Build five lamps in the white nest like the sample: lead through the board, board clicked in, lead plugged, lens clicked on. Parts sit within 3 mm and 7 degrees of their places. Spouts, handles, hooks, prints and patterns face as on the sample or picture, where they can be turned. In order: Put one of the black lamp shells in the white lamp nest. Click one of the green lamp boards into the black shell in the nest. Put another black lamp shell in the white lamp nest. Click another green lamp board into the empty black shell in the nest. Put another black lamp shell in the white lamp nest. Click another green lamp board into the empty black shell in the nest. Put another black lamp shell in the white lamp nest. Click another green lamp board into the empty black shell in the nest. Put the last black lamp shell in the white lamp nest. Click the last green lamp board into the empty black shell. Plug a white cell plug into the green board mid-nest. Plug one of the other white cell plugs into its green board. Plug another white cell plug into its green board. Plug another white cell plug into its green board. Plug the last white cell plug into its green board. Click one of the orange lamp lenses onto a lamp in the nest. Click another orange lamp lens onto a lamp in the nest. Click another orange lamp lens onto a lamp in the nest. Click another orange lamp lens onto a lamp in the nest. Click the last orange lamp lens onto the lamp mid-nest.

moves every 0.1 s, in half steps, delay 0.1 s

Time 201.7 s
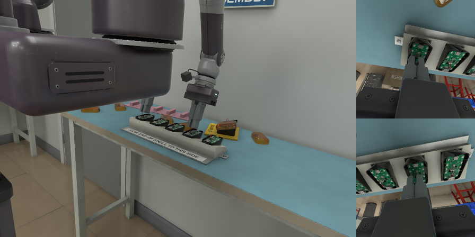C518 R520564428479594474579500439005e516454404 L476565459479594473579500439005e465449451

R496498496496500504513 L496498496496500504513
L498498498
hold
R504496502504500496500 L504496502504500496500
R509490509511500491500 L507490509511500491500
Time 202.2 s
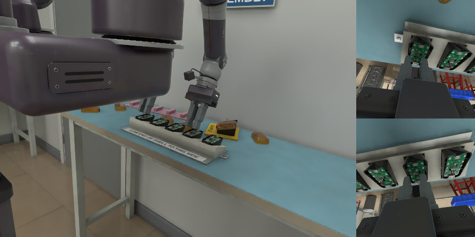C518 R519564427475592468579500439018e517457406 L475565459475591468579500439018e466452452

R512482515518500486500 L512482515518500486500
R516476520522500480500 L516476520524500482500
R514478518522500482500 L514478518522500484500
R509484513515500488500 L509484513515500488500
R505492507 L505492507
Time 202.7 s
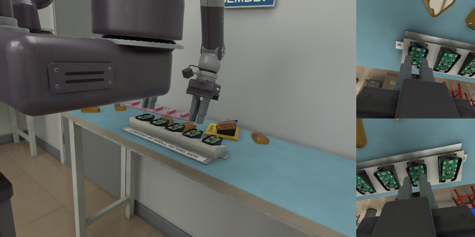C518 R523560432488598485579500439018e514448402 L479561463488598484579500439018e463443448

R502496502502500498500 L502496502502500498500
hold
hold
hold
hold
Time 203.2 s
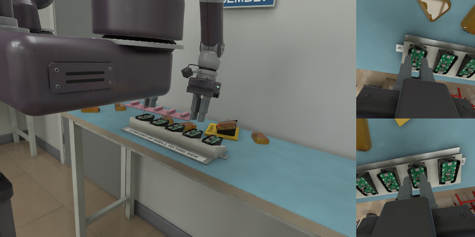C518 R523559433490598486579500439018e514447401 L479560464489598486579500439018e463442448

R500498498509500491500 L498498498511500493500
R500498496520500484500 L498498498520502486500
R497496494530500481500 L496496496529502477500
R495498493538500480500 L496496496531500471500
R496498496538500484500 L498496496529500473500
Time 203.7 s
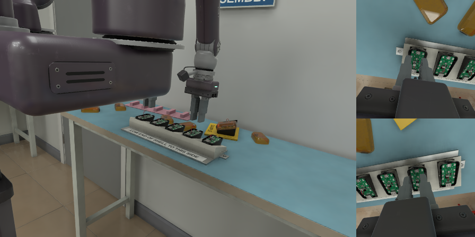C518 R523559432499600499579501439018e511443398 L479560464499600499578500438018e461438445

R498498496535500488500 L498498498525500476500
R500500498533500487500e494494483 L498500500525500476500
R498502496538500486500 L498500498529500471500
R494500495544500484500 L496500498534500467500
R496500496544502481500 L496500496534500467500
